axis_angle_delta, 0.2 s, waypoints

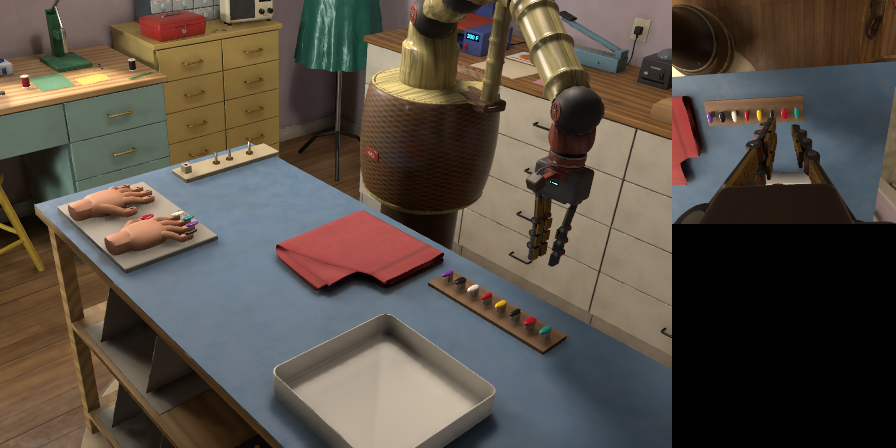R 298 755 989, 1 0 -100, -15 99 0, 24. Camera 1234 1490 1661, -47 -74 -49, -85 52 3

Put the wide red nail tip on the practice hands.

position: 0.0 0.0 -2.7; rotation: -0.99 0.10 0.01 0.1
